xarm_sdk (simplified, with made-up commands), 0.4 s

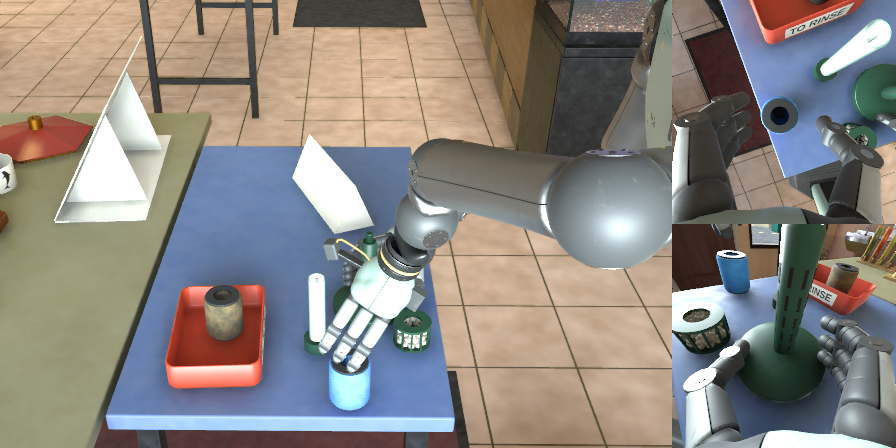R 540 1 38, 51 81 -30, 86 -47 19, 81, tips 0 -50 145, 23 49 147, 0 49 147, -23 49 147. L 542 229 121, 39 -10 -91, -24 -97 0, 77, tips 0 48 145, 23 -47 146, 0 -47 146, -23 -47 147. Base. Camera 428 1065 822, 14 -84 -52, -99 -16 0
right.set_servo_cartesian([540.4, 0.8, 37.7, 147.2, -69.2, 92.2])
right.set_gripper_position(547)
right.move_thumb(0.0, -50.2, 144.9)
right.move_index(23.0, 48.7, 146.8)
right.move_middle(0.0, 48.7, 146.8)
right.move_ring(-23.0, 48.7, 146.8)
left.set_servo_cartesian([542.3, 229.4, 121.2, 179.9, -24.0, -13.9])
left.set_gripper_position(519)
left.move_thumb(0.0, 48.0, 144.7)
left.move_index(23.0, -46.8, 146.3)
left.move_middle(0.0, -46.6, 146.2)
left.move_ring(-23.0, -46.8, 146.7)
base.move(0.0, 0.0, 0.0)

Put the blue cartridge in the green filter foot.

right.set_servo_cartesian([538.8, 0.1, 28.4, 148.8, -68.5, 90.7])
right.set_gripper_position(566)
right.move_thumb(0.0, -52.2, 144.9)
right.move_index(23.0, 49.1, 146.8)
right.move_middle(0.0, 49.1, 146.8)
right.move_ring(-23.0, 46.9, 146.6)
left.set_servo_cartesian([545.1, 235.6, 98.1, 179.9, -24.0, -13.9])
left.set_gripper_position(522)
left.move_thumb(0.0, 48.4, 144.7)
left.move_index(23.0, -47.2, 146.3)
left.move_middle(0.0, -46.7, 146.1)
left.move_ring(-23.0, -47.2, 146.7)
base.move(-0.2, 0.0, 0.0)
